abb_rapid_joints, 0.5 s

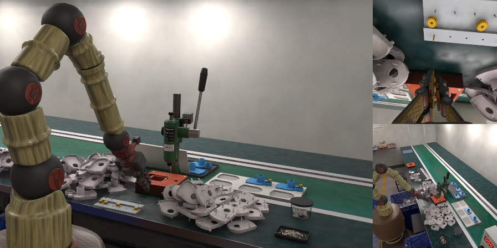R joints 0 -15 52 115 2 -13 169, 555 1 68, 66 -1 -75, -12 99 -12, 1. Torso joints 70. Base. Camera -725 -763 596, 89 42 -20, 43 -90 3
MoveAbsJ [-0.3,-15.4,51.9,115.2,2.0,-13.2,168.6], vmax, fine, tool0;
g_MoveTo 0.9;
Set_torso [70.1];
Set_base [0.0,0.0,0.0];

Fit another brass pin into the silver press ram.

MoveAbsJ [-0.6,-16.2,54.2,115.5,1.8,-20.2,169.3], vmax, fine, tool0;
g_MoveTo 0.1;
Set_base [-0.2,0.0,0.0];
